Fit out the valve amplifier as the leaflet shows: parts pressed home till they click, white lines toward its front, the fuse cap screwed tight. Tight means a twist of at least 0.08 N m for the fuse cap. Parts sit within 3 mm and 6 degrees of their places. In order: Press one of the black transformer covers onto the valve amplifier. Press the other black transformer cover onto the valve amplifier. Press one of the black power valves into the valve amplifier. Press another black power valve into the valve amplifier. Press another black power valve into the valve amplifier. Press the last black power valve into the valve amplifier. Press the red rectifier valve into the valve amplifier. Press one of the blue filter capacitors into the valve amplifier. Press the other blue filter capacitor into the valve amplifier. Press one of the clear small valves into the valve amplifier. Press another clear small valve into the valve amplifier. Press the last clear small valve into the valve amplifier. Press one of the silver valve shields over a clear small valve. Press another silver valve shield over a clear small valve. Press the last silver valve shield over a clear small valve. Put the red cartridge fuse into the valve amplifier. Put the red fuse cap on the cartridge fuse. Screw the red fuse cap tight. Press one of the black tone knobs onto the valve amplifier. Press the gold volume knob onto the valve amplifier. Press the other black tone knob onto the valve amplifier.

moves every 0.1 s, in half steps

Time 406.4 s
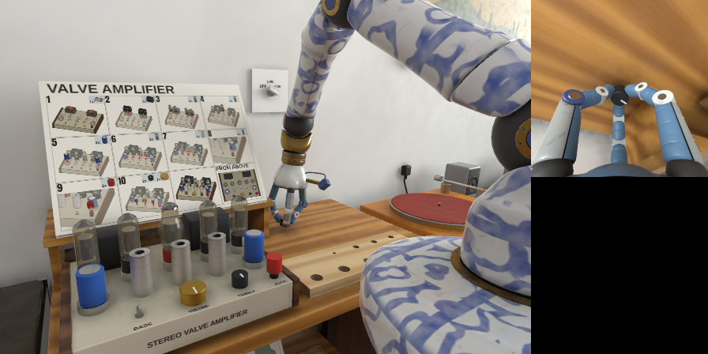C514 R515580451490599497413490452018t500484645i515509646m484508645e538462389

R508520499
R503512497
R501506497
hold
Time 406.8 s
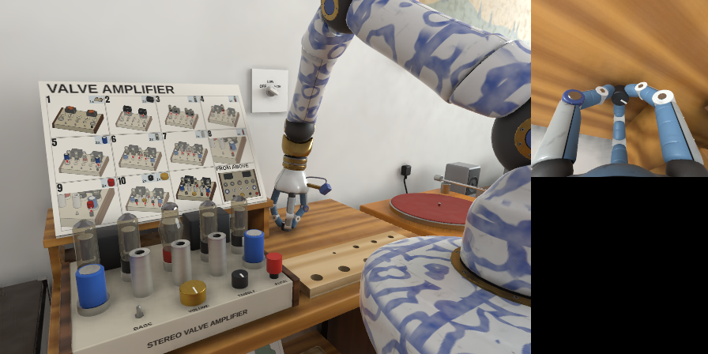C514 R515583451490599497413490452018t500484645i515509646m485508645e538463391

hold
R501500497
hold
Rt500517491i479486486m522490487
Rt500506497i492495496m508496496
Rt500499500i500501500m499500500
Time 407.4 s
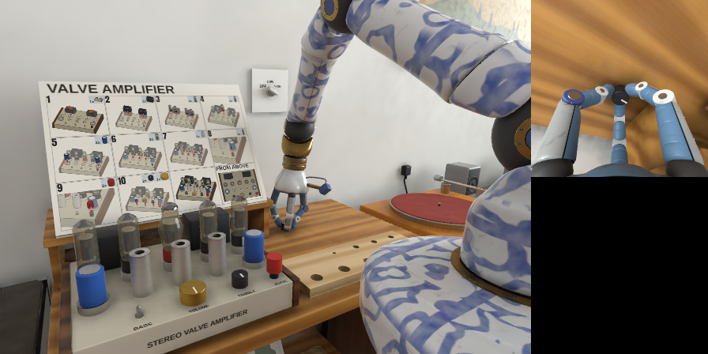C514 R515583451490599497413490452019t500483646i516509646m485509645e538464391

Rt500499500i500501500m499500500
Rt500499500i501501500m499500500
Rt500498500i501500500m499501500
Rt500497499i503501499m497502499
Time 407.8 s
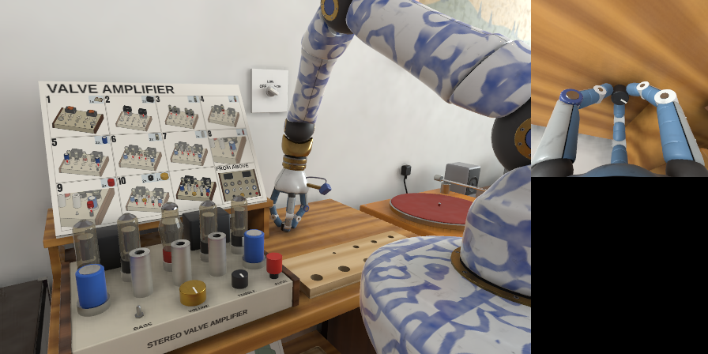C514 R515583451490599497413490452025t500480646i518510646m482510646e538464391

Rt500497499
Rt500498500m498501500
Rt500498501i502501501m499501501
Rt500498501i502501501m499501501
Rt500498501m499501501
hold
Ri501501500
Rt500499500
hold
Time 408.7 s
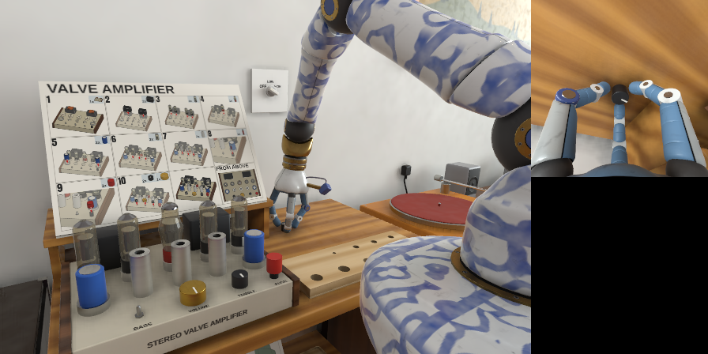C514 R515583451490599497413490452033t500476647i522512646m479512646e538464391

R501492497
R501482497
R503472497
R503470497
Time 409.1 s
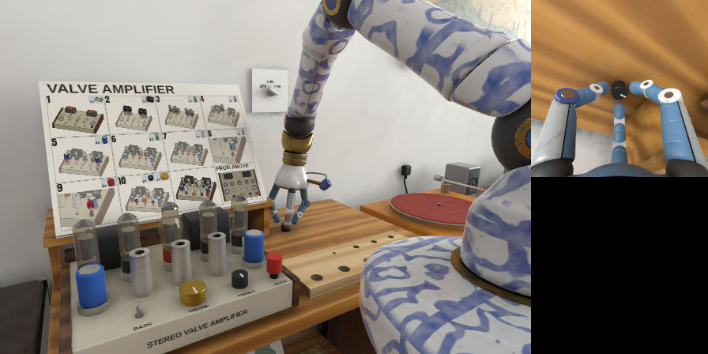C514 R515580451490599497413490452034t500475646i522513646m479512646e538461389

R501478497502490495500
R499490498504480490500
R497496497505476487500
R498498496505476487500
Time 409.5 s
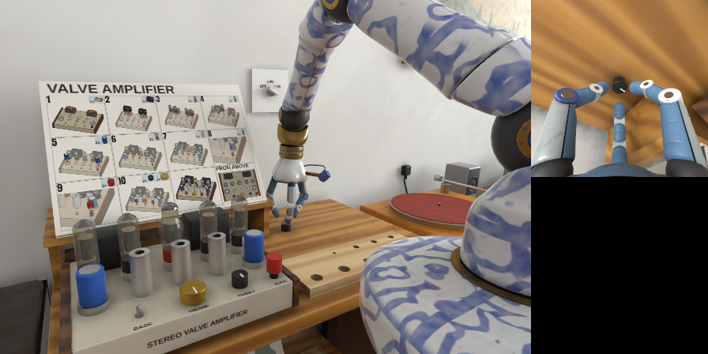C514 R515577451495600499418495444034t500475646i522513646m479512646e536460387

R500502496503486492500
hold
hold
hold
hold
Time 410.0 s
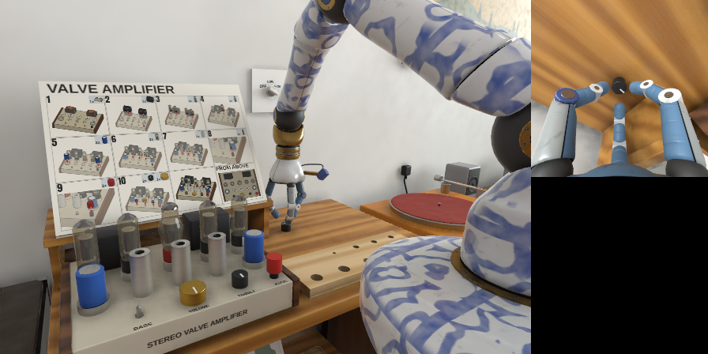C514 R515577451500600500423500437034t500475646i522513646m479512646e535461386

R502510499500496500500
R502518499500494500500
R502522499
R503520497
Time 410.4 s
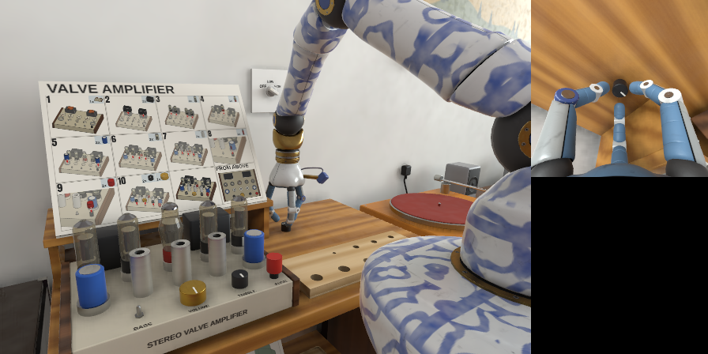C514 R515579452500600500424500435034t500475646i522513646m479512646e535463387

R503518497
R501516497t500503500i498499500m502499500e484542520
R501510497t500505500i496498500m504498500e484540518
R501506497
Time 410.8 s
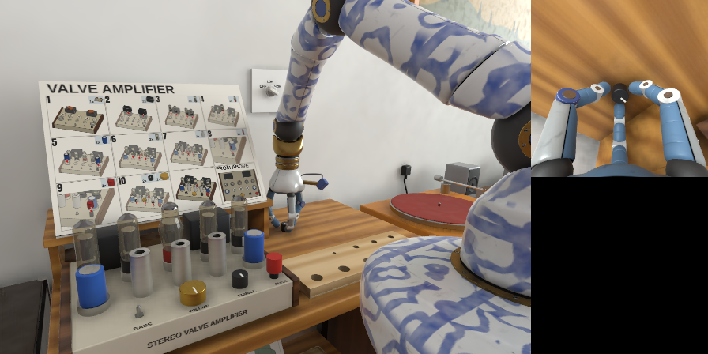C514 R515583451500600500424500435030t500477646i520512646m480511646e533465388

Rt500505500i496498500m504498500
Rt500505500i496498500m504498500
Rt500505500i496498500m504498500
Rt500504498i495497498m505497498
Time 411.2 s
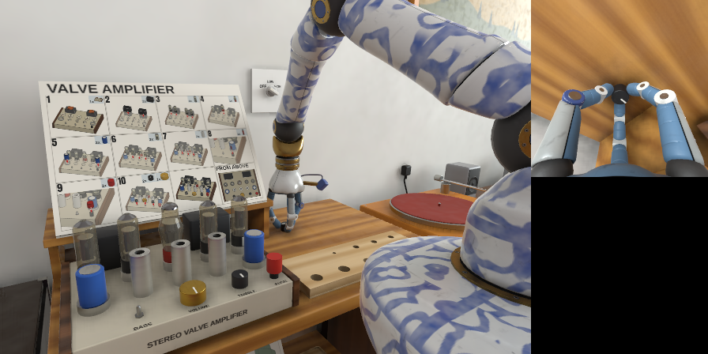C514 R515583452500600500424500435023t500482647i517511647m483510647e533465388

Rt500513493i483490490m517490490
Rt500521487i473484481m527484481
R503500497t500523486i471482478m529483478
R503490497
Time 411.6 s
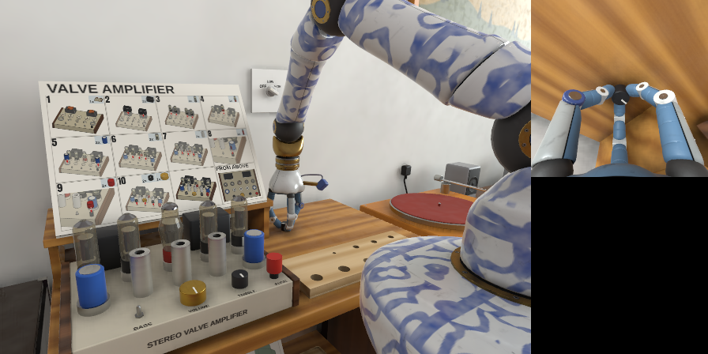C514 R515583452500600500424500435019t500484645i516510646m485509646e533465388

R503476497
R505460491500498500500t500521488m528485480
R511448485
R525440466500494500500
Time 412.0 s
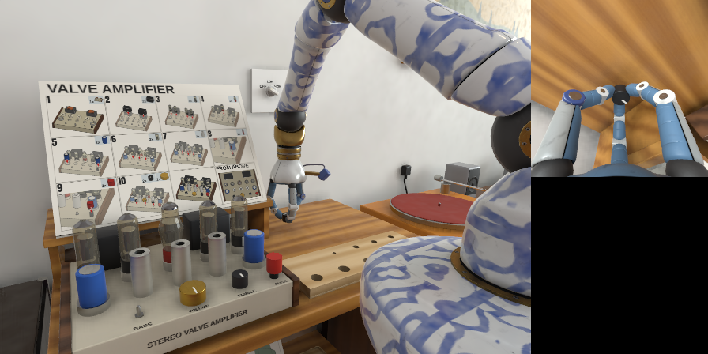C514 R516577451500600500425500434018t500484645i516510646m486508645e536459385

R539440447500486500500
R551448429500478500500
R555460419499472498500e527460467
R550468417499468498500e523468467
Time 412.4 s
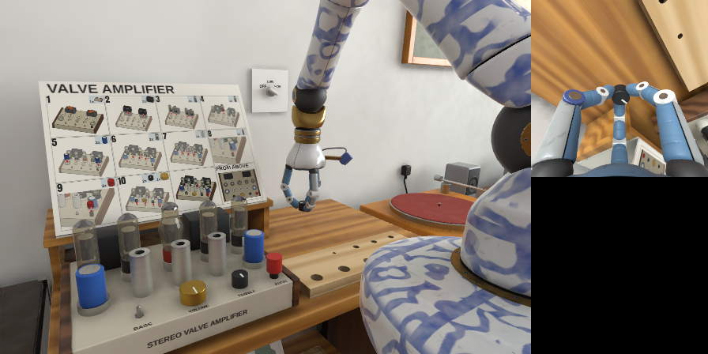C514 R526564436499600501436500423018t500484645i516509646m486508645e545444374

R537474417499466498500
R517476415499464498500
R495478409499464498500
R472478406499462498500
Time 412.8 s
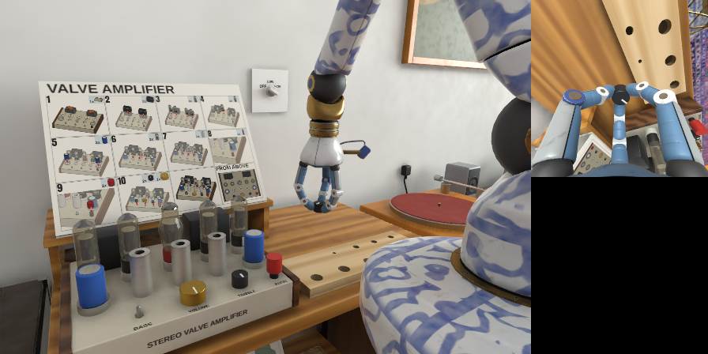C514 R530558418499600501458501409018t500484645i516509646m486508645e554435361

R455478406497460499500
R443480409497458499500
R435484412499458498500i470483478m528486480
R428486415499458498500
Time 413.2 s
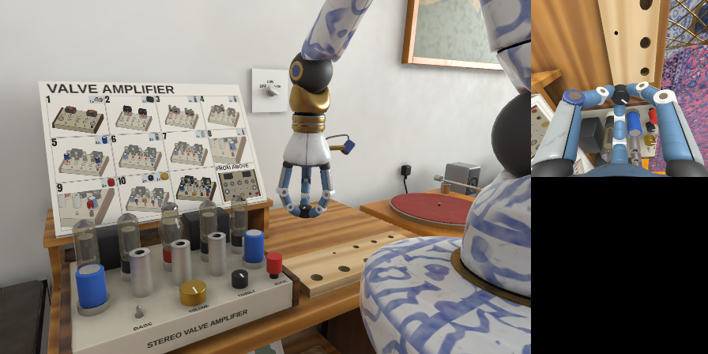C514 R520554401500600501484501401018t500484645i516509646m486508645e558431351

R423486419498458501500
R421486424498458501500e455514495
R419486425500458500500
R417488426500458500500
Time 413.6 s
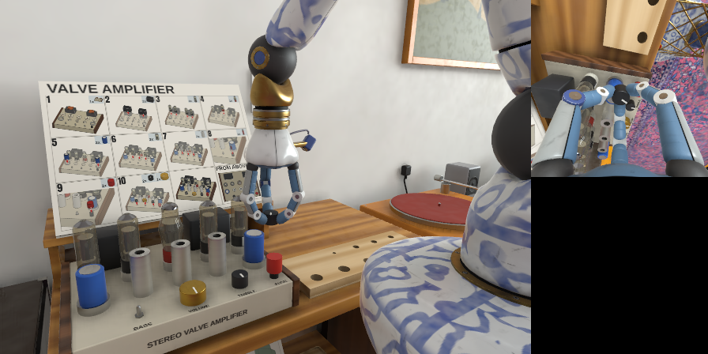C514 R501551382500600501521501402018t500484645i516509646m486509645e554431346

R418490428498458501500
R418490428498458501500
R416490429498458501500
R418490428498460501500
